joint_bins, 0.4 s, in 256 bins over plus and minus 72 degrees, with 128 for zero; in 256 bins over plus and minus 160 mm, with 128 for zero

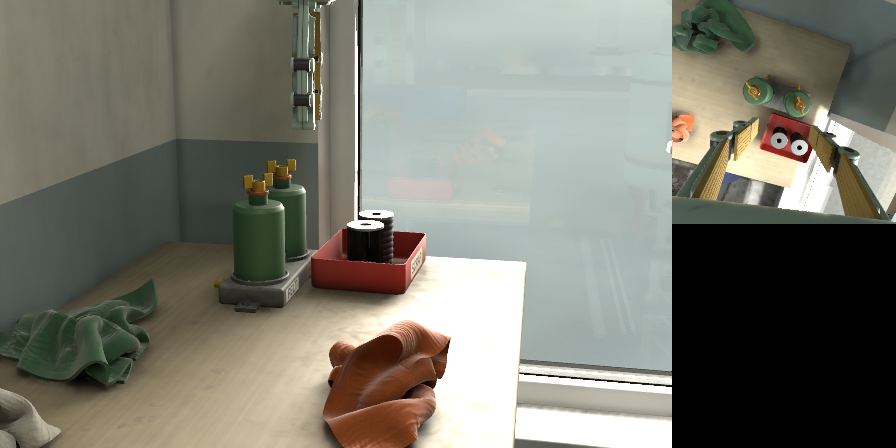R joints -62 42 96 0 41 143, 409 726 271, 0 1 -100, 99 15 1, 100. Torso joints 269. Base. Camera -934 375 436, 95 22 -24, 22 -98 0

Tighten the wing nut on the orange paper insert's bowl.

128 119 142 129 123 127 144 128 128 128 128
